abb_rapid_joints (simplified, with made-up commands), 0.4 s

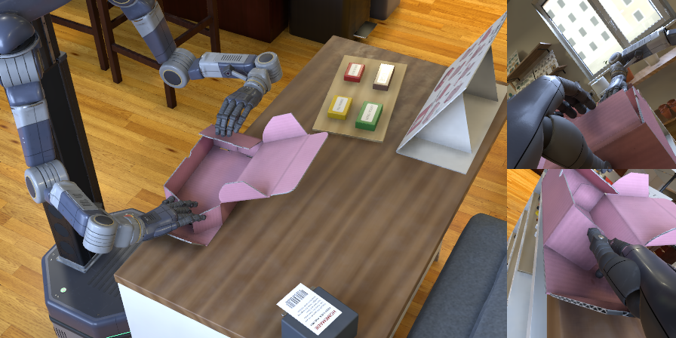R joints 43 25 -19 74 69 -96 -83, 481 -229 -2, 13 38 -92, 36 84 40, 0, tips 59 102 75, 22 132 108, 8 94 126, -29 127 113, -40 122 85. L joints 23 27 -18 75 92 -94 -80, 472 54 101, 3 -72 -69, -3 69 -72, 82, tips 15 11 123, 21 -84 125, 4 -87 125, -13 -87 122, -28 -90 109. Torso joints 605. Base. Camera 1286 -1171 1320, -38 63 -68, 87 48 -4
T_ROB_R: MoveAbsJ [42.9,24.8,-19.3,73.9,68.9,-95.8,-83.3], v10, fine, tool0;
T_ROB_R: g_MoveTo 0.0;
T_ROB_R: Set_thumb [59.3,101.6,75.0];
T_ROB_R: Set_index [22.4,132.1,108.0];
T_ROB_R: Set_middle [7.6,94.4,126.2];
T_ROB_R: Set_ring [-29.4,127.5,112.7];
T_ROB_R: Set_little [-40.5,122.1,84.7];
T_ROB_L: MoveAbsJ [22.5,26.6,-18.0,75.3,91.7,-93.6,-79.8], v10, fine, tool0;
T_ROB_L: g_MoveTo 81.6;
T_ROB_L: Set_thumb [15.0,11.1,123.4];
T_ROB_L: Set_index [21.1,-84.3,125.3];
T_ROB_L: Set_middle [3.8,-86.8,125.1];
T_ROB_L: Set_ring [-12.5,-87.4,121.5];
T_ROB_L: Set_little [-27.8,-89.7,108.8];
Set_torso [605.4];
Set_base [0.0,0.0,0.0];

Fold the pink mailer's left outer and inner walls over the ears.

T_ROB_R: MoveAbsJ [42.5,24.5,-20.3,73.7,66.8,-95.7,-83.3], v20, fine, tool0;
T_ROB_R: Set_thumb [56.9,103.3,74.6];
T_ROB_R: Set_index [23.4,140.1,101.0];
T_ROB_R: Set_middle [2.5,89.3,124.1];
T_ROB_R: Set_ring [-32.4,126.7,112.6];
T_ROB_R: Set_little [-34.7,124.0,83.3];
T_ROB_L: MoveAbsJ [23.0,26.1,-18.0,74.9,91.6,-94.1,-80.7], v20, fine, tool0;
T_ROB_L: g_MoveTo 71.6;
T_ROB_L: Set_thumb [14.7,2.4,125.6];
T_ROB_L: Set_index [21.1,-78.9,125.2];
T_ROB_L: Set_middle [3.8,-82.0,125.1];
T_ROB_L: Set_ring [-12.5,-77.8,121.5];
T_ROB_L: Set_little [-27.6,-80.6,109.2];
Set_base [0.1,-0.1,0.0];
